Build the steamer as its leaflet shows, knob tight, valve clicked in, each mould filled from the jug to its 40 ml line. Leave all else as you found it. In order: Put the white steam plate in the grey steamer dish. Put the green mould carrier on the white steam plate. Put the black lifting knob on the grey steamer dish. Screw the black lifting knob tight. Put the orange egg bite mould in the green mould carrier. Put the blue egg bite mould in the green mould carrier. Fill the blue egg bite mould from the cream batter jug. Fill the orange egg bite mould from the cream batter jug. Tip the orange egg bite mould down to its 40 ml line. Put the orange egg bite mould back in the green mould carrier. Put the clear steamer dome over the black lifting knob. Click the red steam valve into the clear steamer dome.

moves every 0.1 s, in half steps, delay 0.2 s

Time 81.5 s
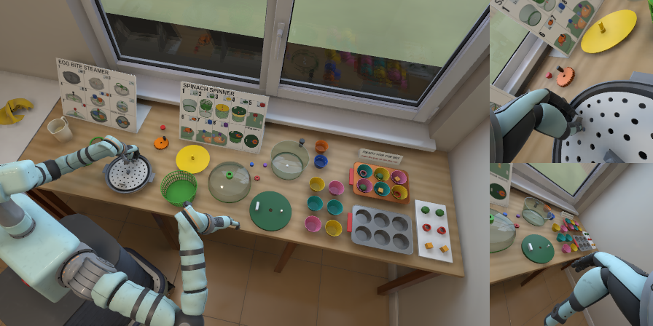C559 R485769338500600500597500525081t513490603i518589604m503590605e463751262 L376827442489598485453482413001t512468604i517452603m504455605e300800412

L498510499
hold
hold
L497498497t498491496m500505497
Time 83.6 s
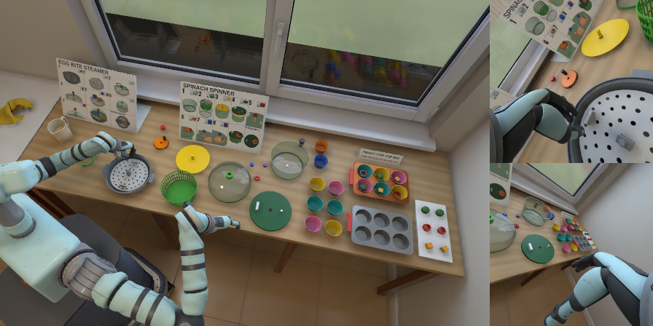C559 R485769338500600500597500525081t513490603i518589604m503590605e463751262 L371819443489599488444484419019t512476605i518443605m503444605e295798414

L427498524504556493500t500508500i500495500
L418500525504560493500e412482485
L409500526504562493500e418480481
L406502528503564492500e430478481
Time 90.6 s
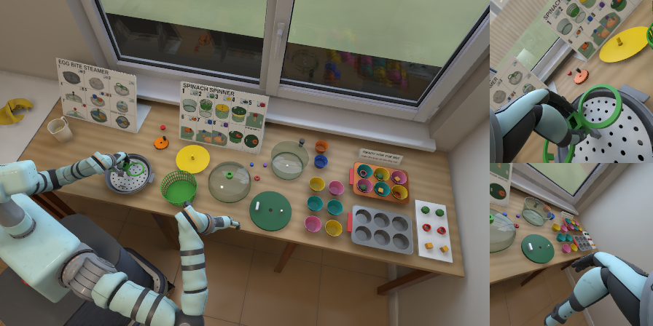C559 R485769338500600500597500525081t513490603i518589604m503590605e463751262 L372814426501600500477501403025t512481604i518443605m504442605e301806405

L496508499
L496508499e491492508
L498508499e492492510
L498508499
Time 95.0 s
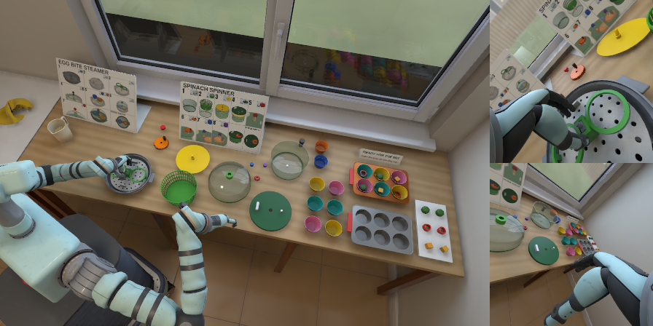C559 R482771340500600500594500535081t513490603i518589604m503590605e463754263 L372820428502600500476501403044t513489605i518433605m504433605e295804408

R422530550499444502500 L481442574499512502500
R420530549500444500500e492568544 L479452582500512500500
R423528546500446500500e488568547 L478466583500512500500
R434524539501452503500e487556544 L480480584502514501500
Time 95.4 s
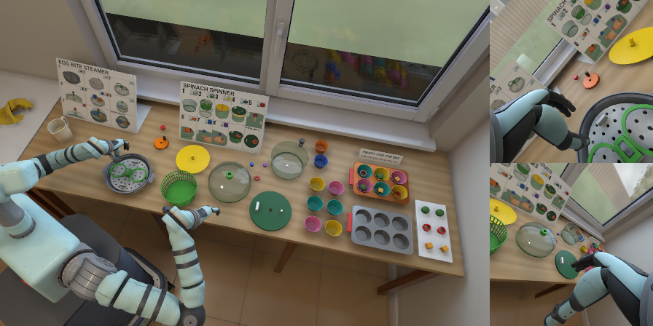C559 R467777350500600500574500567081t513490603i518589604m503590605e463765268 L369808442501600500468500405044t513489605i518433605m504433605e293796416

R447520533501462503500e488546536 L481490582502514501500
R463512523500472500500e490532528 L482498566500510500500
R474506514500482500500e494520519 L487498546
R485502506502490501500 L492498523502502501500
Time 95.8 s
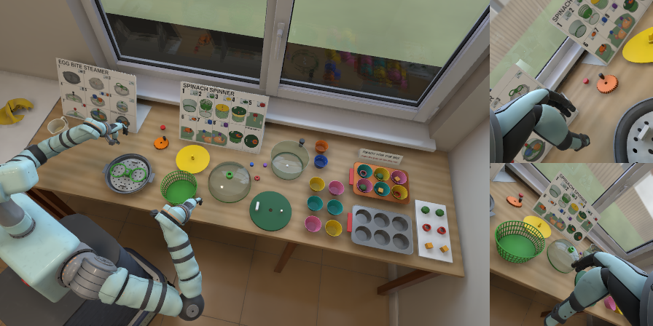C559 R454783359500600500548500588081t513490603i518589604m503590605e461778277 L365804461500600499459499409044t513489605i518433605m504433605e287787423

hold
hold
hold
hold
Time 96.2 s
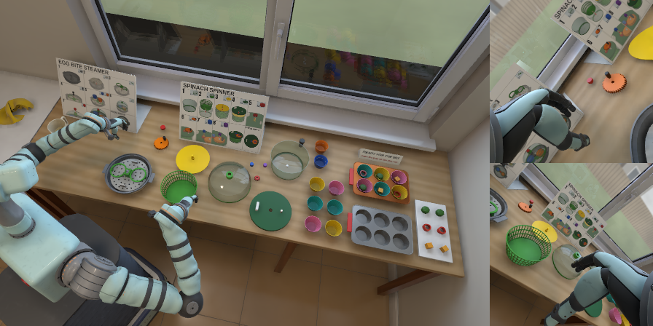C559 R451783360500600500542500591081t513490603i518589604m503590605e460780280 L363805465500600500458500409044t513489605i518433605m504433605e286786424

hold
hold
R499496497
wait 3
B501498500
B504493499
L501496498 B507488499
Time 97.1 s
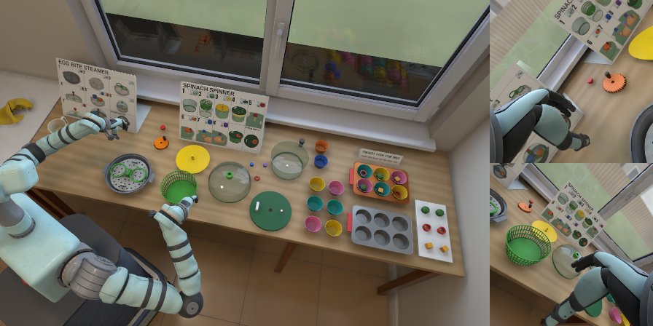C559 R452783360500600500542500591081t513490603i518589604m503590605e460780280 L363805465500600500458500409044t513489605i518433605m504433605e286786424

R505500497499500502500 L505496497500500500500 B510483499
B512478498
B515474498
B518470498
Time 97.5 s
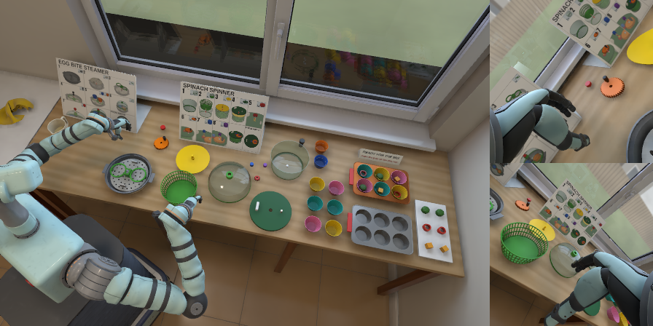C559 R457783360500600500542500591081t513490603i518589604m503590605e465780279 L369805465500600500458500409044t513489605i518433605m504433605e292786423

B520465497
B522461496
B524457496
B526454496
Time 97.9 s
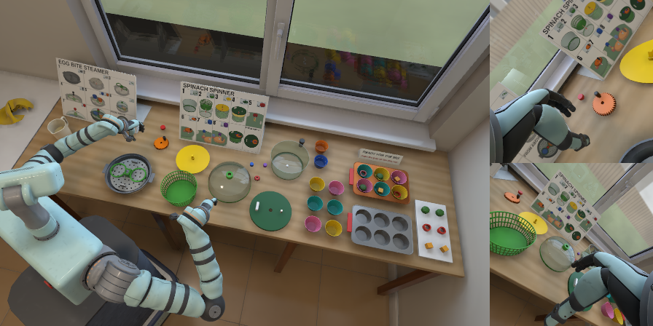C559 R472783357500600500543500590081t513490603i518589604m503590605e480780276 L385805463500600500457500410044t513489605i518433605m504433605e308786422

B528451496
B530448496
B532445496
B533442495
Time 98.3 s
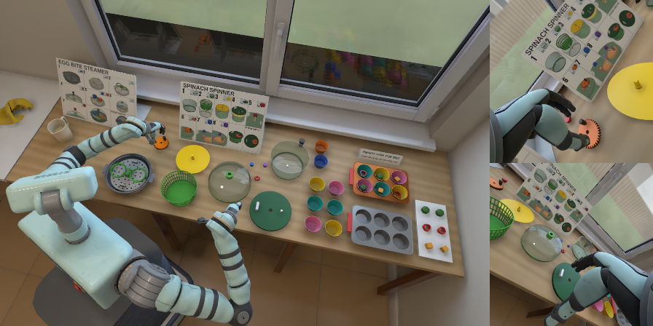C559 R496783353499600500544500590081t513490603i518589604m503590605e503780272 L411805460500600500456500410044t513489605i518433605m504433605e332786420

B533440495
B534439495
B535438495
B536438495
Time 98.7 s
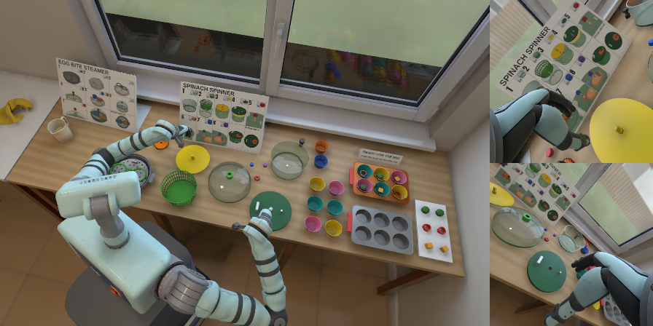C559 R526783348499600500546500589081t513490603i518589604m503590605e531780267 L442805456500600500454500411044t513489605i518433605m504433605e363786417

B536437495
B536437494
B536438494
B536438495
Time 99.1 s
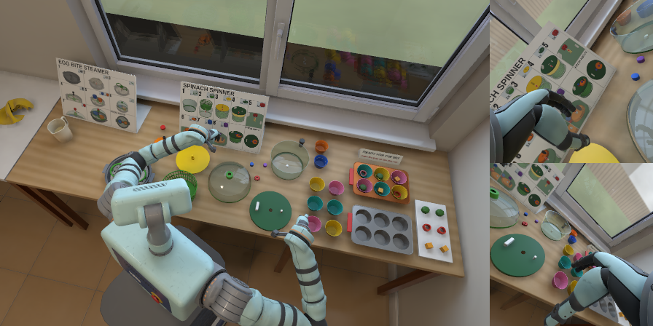C559 R558783342499600500547500588081t513490603i518589604m503590605e562780261 L476805451500600500453500412044t513489605i518433605m504433605e396786414

B534439495
B533440495
B533442495
B532444496
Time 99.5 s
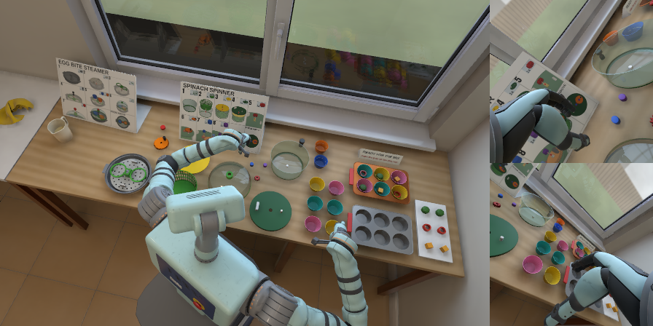C559 R590783335499600500548500588081t513490603i518589604m503590605e593780254 L510805446500600500452500412044t513489605i518433605m504433605e429786410

B530447496
B528450496
B527454496
B525457496
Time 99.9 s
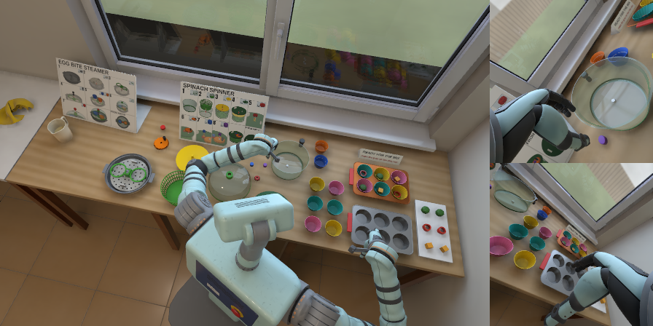C559 R619783328499600500550500587081t513490603i518589604m503590605e620780247 L540805440500600500450500413044t513489605i518433605m504433605e459786405

B523460496
B520465497
B517469498
B515473498
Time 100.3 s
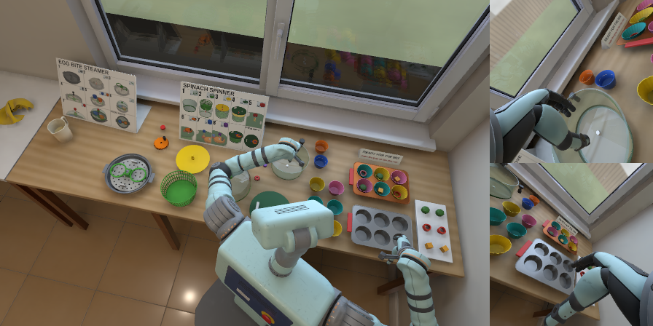C559 R642783323499600500551500586081t513490603i518589604m503590605e642780242 L564805436500600500449500414044t513489605i518433605m504433605e483786402

B513478498
B510483498
B507487499
B505492500
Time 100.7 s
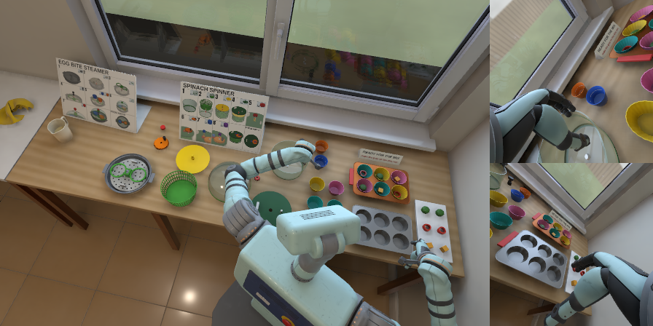C559 R655783319499600500551500586081t513490603i518589604m503590605e655780238 L579804433500600500449500414044t513489605i518433605m504433605e497786399

hold
hold
hold
L495496528500508500500t500499500i500501500
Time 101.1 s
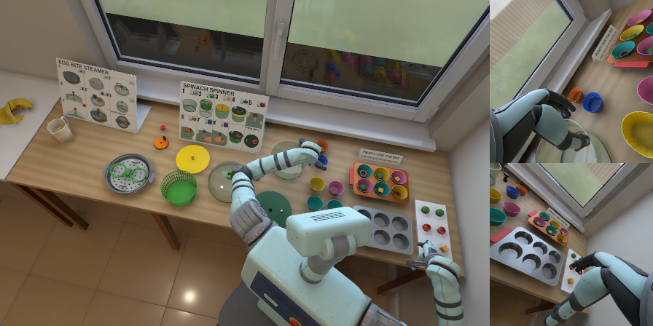C559 R660783318499600500551500586081t513490603i518589604m503590605e660780237 L583804432500600500449500414044t513489605i518433605m504433605e501786399

L495496558500518500500
L495498583500524500500
L491498601501530498500
L489496608501532498500
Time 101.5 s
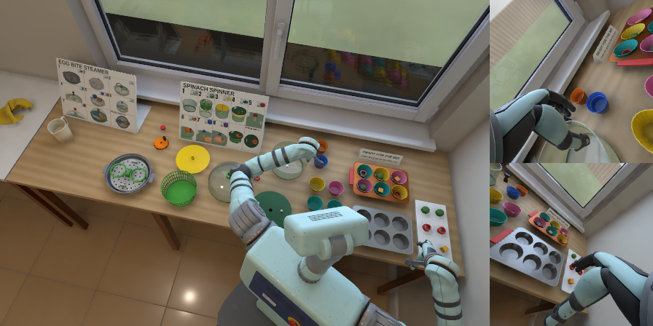C559 R659783318499600500551500586081t513490603i518589604m503590605e659780237 L582804438500600500443499418043t513489605i518433605m504433605e501784400

L488502606501532498500
L490522594503530499500
L493544578503526499500
L496552549503518499500
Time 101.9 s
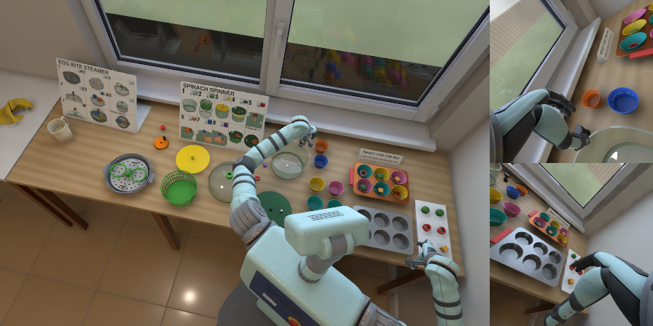C559 R659783319499600500551500586081t513490603i518589604m503590605e659780237 L580806464500600499424499435042t513488605i518433605m504433605e508775405

L499546523502510501500
L497524508
L498506499
hold
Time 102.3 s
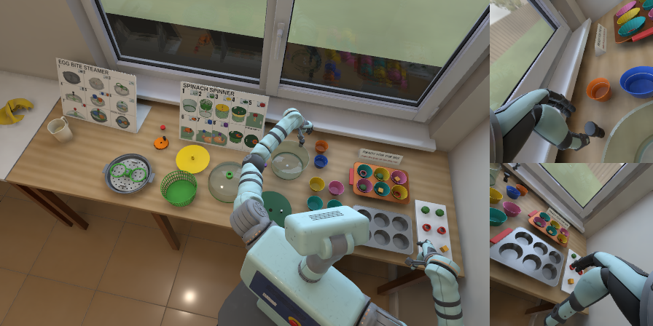C559 R660783319499600500551500586081t513490603i518589604m503590605e659780237 L580816474500600499417499445042t513488605i518433605m504433605e514774405

hold
hold
hold
hold
L501494498
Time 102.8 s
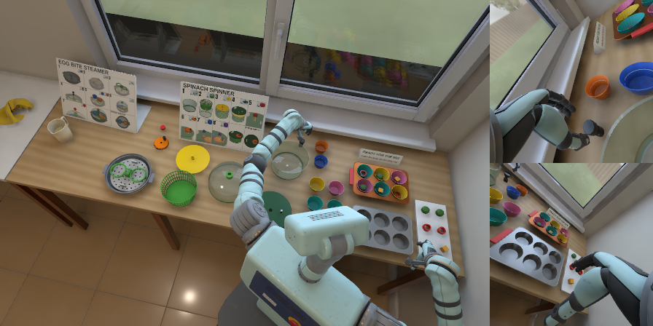C559 R659783318499600500551500586081t513490603i518589604m503590605e659780237 L580817474500600500417500445042t513488605i518433605m504433605e515774405

hold
L499496497
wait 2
L499514496
L500530494501500498500
L499534496
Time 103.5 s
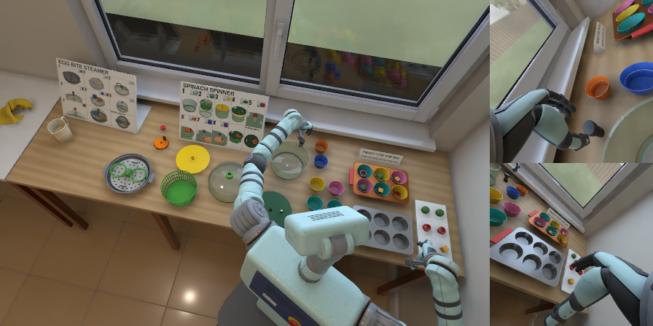C559 R659783318499600500551500586081t513490603i518589604m503590605e659780237 L580817474500600500417500445042t513488605i518433605m504433605e515774405

L499530496
L501526498
L499524497
L499512497
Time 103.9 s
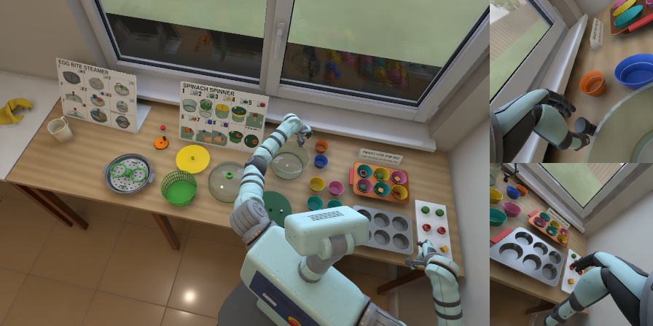C559 R659783318499600500551500586081t513490603i518589604m503590605e659780237 L580824473500600500416500445042t513488605i518433605m504433605e516777404

L499502497
hold
Lt500497500i500502500m500503500
Lt500495500i500505500m500505500
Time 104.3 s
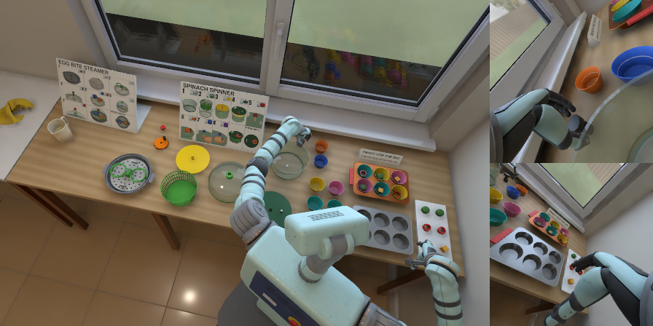C559 R659783318499600500551500586081t513490603i518589604m503590605e659780237 L580828473501600500416500445042t513488605i518433605m504433605e517778403

Lt500495500m500505500
Lt500495500i500504500m500505500
Lt500496500i500504500m500505500
Lt500496500i500504500m500505500
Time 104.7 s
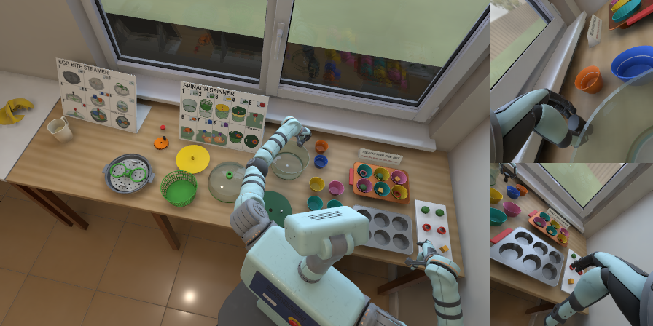C559 R659783318499600500551500586081t513490603i518589604m503590605e659780237 L580828473500600500417500445033t513484605i518438605m504438605e517778403

Lt500495500i500504500m500505500
Lt500495500i500504500m500505500
Lt499500500i500504500m500503500
Li500504500m500500499
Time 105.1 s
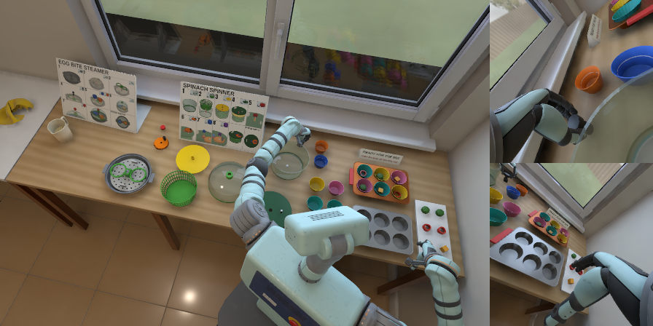C559 R659783318499600500551500586081t513490603i518589604m503590605e659780237 L580828473500600500417500445024t513479605i518442605m504443606e517778403

Lt500494499i499501500m500502499
Lt501486497i499503499m500504499
Lt502483496i499506498m500505499
Lt501488496i500506498
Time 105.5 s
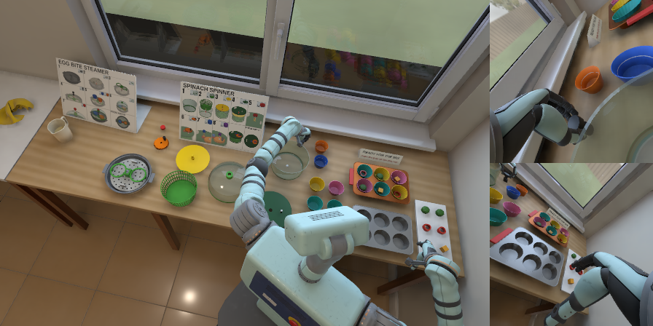C559 R659783318499600500551500586081t513490603i518589604m503590605e659780237 L580828473500600500417500445022t513479605i518444605m504444605e517778403

Lt501489497
Lm500506498
hold
hold
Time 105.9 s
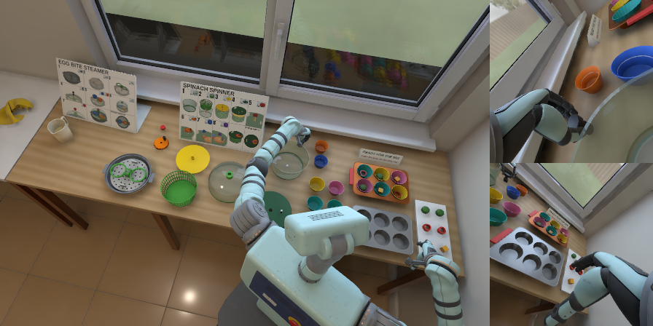C559 R659783318499600500551500586081t513490603i518589604m503590605e659780237 L580828473500600500417500445020t513477604i518444605m504444606e517778403

L499472496
L503448491
L520438473
L535438453
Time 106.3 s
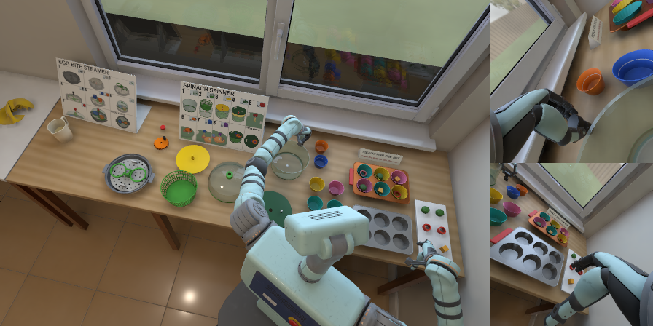C559 R659783319499600500551500586081t513490603i518589604m503590605e659780237 L581823473500600500417500445020t513478604i518444605m503444606e516777404

L543442436t500488497
L543446430t500487497i499508498
L532448424t501485496m500507498
L520450416t501484495i499509497
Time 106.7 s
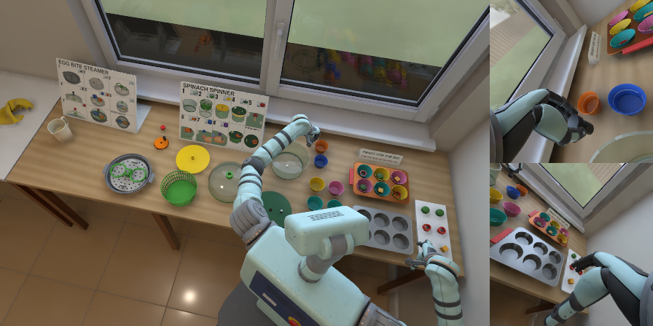C559 R659783318499600500551500586081t513490603i518589604m503590605e659780237 L590811460500600500417500445020t513477604i518444605m503444606e513778403

L507452411m501507497
L496454410
L489458414
L489462418
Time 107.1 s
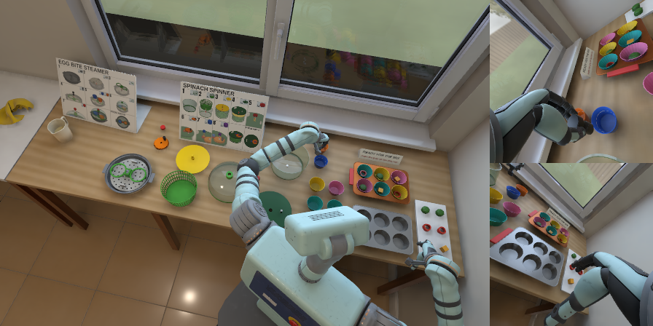C559 R659783318499600500551500586081t513490603i518589604m503590605e659780237 L592802444501600501417501445020t513477604i517444605m503445605e509779403

L490472435
L494480456
L496486475
hold
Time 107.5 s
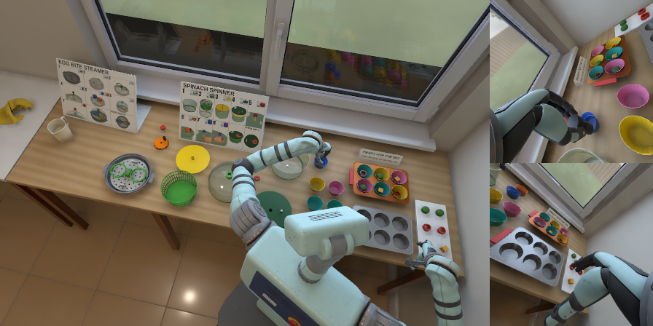C559 R659783318499600500551500586081t513490603i518589604m503590605e659780237 L590795429501600501417501445020t513477604i517445605m504444605e503779403

hold
hold
B499502502
B497510508
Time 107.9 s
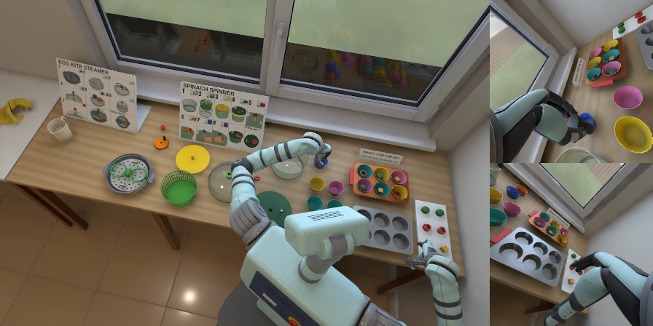C559 R659783318499600500551500586081t513490603i518589604m503590605e659780237 L590794427500600500417500445020t513477604i517445605m504444605e502778403

B493521517
B488533526
B485542533
B482549539
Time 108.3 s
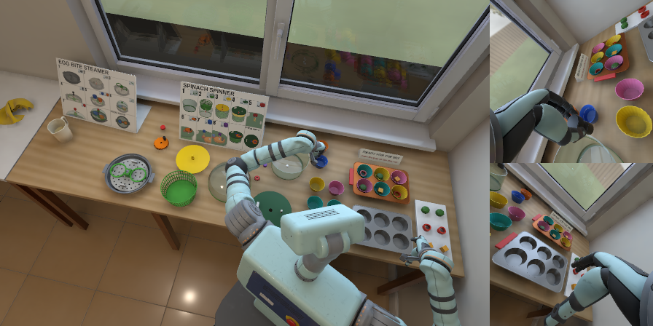C559 R653784325499600500548500588081t513490603i518589604m503590605e656780242 L580794430500600500419500442020t513477604i517445605m504444605e495778404

B479555544
Lt500484496i500509498 B477559547
B477559548
B478558547
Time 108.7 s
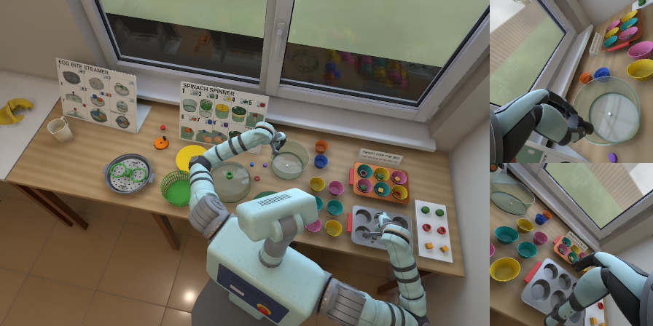C559 R623783347499600500537500593081t513490603i518589604m503590605e639780264 L537794443500600500427500432020t513477604i517445605m504444605e460778405

B479556545
B481550540
B484543535
B488534528
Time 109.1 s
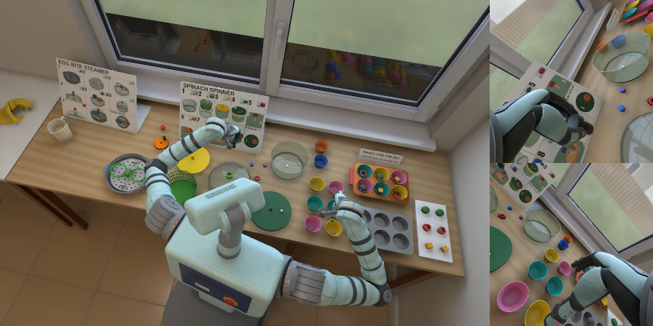C559 R587783367500600500523500597081t513490603i518589604m503590605e615780287 L489794449501600500437500423020t513478605i518445605m504444605e417778401

L508496496 B491524519
B495513510
B499506505
B501510508
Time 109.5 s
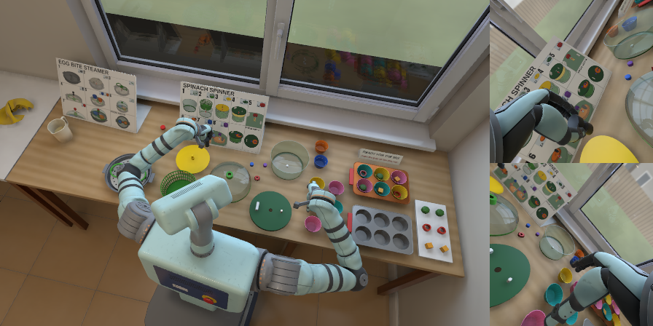C559 R567783375500600500516500599081t513490603i518589604m503590605e598780299 L462794450501600500443501418020t513478605i518445605m504444605e391778396

B502521516
B502534525
B502544533
B502552539
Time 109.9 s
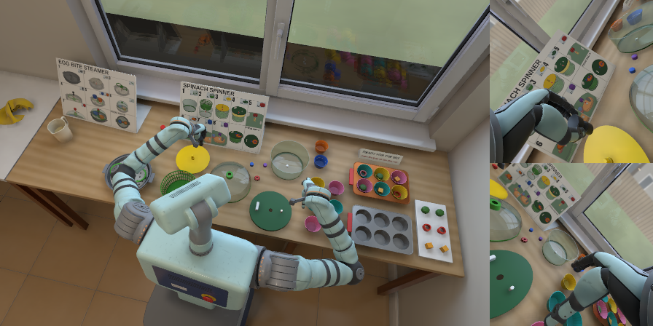C559 R561784380498600500512500599081t513490603i518589604m503590605e593780305 L454794451500600500446500416020t513478605i518445605m504444605e384778395

B502559544
B502563547
B502564548
B502563548
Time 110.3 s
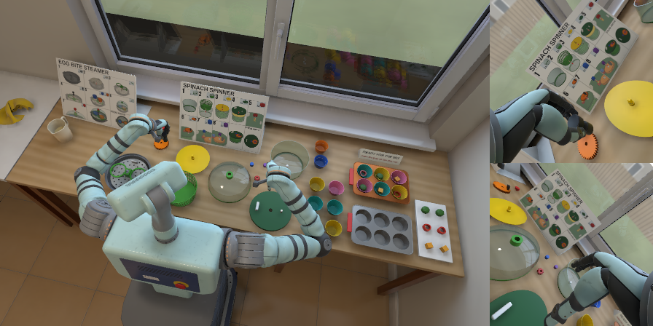C559 R525783400499600500500500600081t513490603i518589604m503590605e571780327 L410794457501600500457500410020t513478605i518445605m504444605e352778392

B502561547
B502556543
B501548537
B501540530
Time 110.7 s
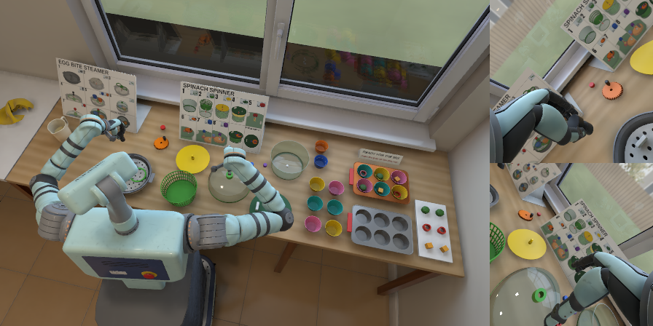C559 R484783416500600499485500599081t513490603i518589604m503590605e540780351 L362794456501600500470500404020t513478605i518445605m504444605e313778383

B502530522
B501518513
hold
hold
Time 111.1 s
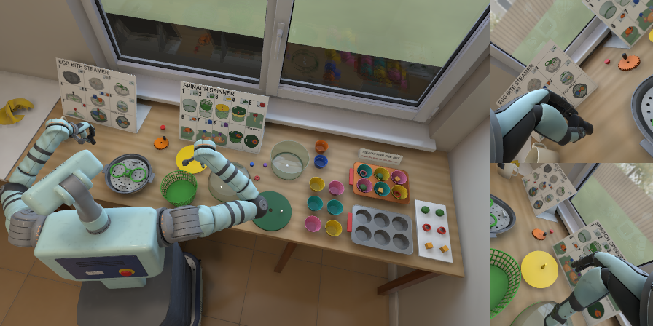C559 R459783422500600500477500597081t513490603i518589604m503590605e518780363 L334794451501600500478501402020t513478605i518445605m504444605e289778374

hold
hold
hold
L494498498500500500500
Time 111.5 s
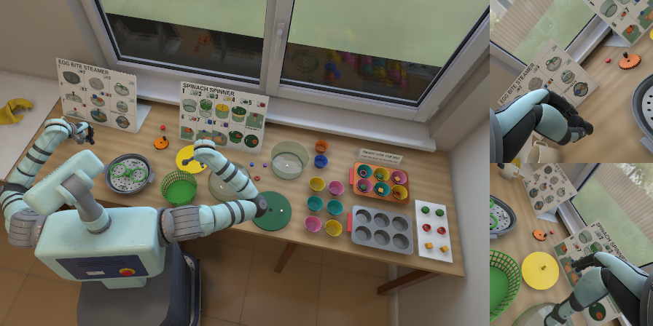C559 R460784422499600500477500597081t513490603i518589604m503590605e515780364 L334794451500600500479500402020t513478605i518445605m504444605e287778373

hold
hold
R499498497 L506496496
R478506497504498501500t500506501i500494501m500494500 L520502486500494500500
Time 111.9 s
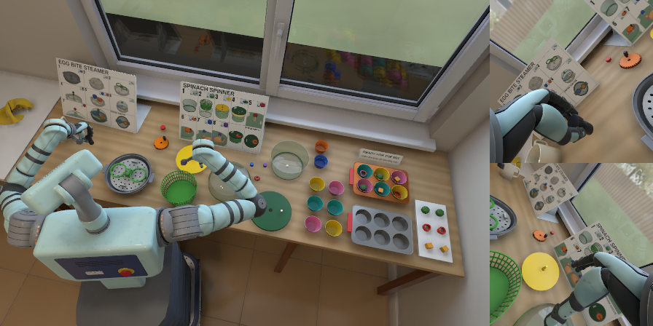C559 R459783422500600500477500597081t513490603i518589604m503590605e515780364 L333794451500600500479500402020t513478605i518445605m504444605e287778373

R455516495508494503500t500511501i500489501m500488500 L536508474500486500500
R432524494509492503500t500512501i500488501m500488500e456550517 L554514463500480500500
R418530493513490504500t500512500i500489500m500488500e439560519 L568516455500476500500
R410534493515490505500t500511500i500489500m500488500e432562513 L576518450500474500500t502484495m500506498
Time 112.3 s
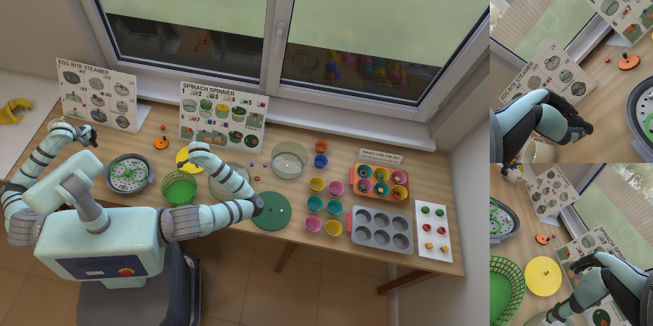C559 R452786422498600503474497597071t513498605i518580606m503581605e513783366 L339796447500600500486500401020t513478605i518445605m504444605e288779374

R410534493515490505500t500512500i500490500m500488500e430560506 L579518448500472500500
R410534493515490505500t500512500i500489500m500488500e430556500 L578518450501472498500
R408536490513490504500t500507500i500493500m500496500e437548493 L576520450501472498500
R410538485513488506500t501510499i500493499m500497499e446540486 L572518450498474499500
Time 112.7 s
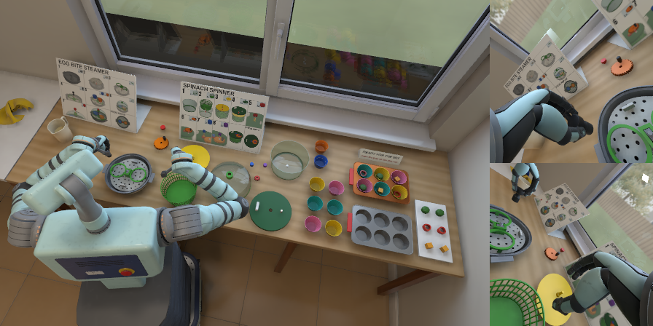C559 R432794421495599514467485593043t513511605i518567606m503566605e499796369 L356800437500600501506501400020t513477605i518445605m503444605e296784377

R414540480515488507500t500500499i500497500m500498500e456534481 L565518457498476499500
R417542472515490507500t500501500e465530478 L543524472500484500500
R420546467515490507500t501514497i500489498m500495499 L520526486
R422548461513490506500t500500501i500499500m500498500 L504516493500498500500t500487496i500507497m500505498
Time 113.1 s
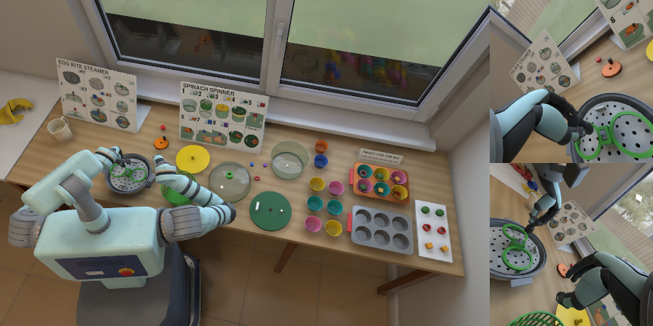C559 R412803418489597523461475588029t513519604i518560605m504561605e486805366 L371805427500600500524500403020t513477605i518445605m503444605e311791381

R426550456513490506500t500505499i500496499m500497499 L501504496t500489497i500506498
R431548454512490508500t499495501i500505501m500500501e484514478 L501498498
R439544456510490508500e486512485
R453536465509492505500e485510489 Lm500504499
